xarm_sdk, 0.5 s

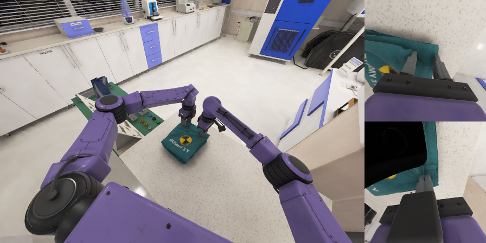R 526 64 65, -8 3 -100, 94 -32 -9, 3. L 567 182 66, -7 2 -100, 94 -33 -7, 42. Base. Head 22 50. Camera 121 29 638, 60 24 -77, 37 -93 0
right.set_servo_cartesian([526.0, 64.3, 64.7, -175.0, 0.0, 71.0])
right.set_gripper_position(24)
left.set_servo_cartesian([566.6, 181.8, 66.0, -175.8, 0.1, 70.6])
left.set_gripper_position(380)
base.move(0.0, 0.0, 0.0)
head.move(22.0, 49.9)

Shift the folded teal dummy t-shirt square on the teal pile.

right.set_servo_cartesian([527.9, 61.9, 72.1, -175.1, -0.1, 71.0])
right.set_gripper_position(43)
left.set_servo_cartesian([562.6, 182.3, 81.8, -181.6, 0.0, 70.7])
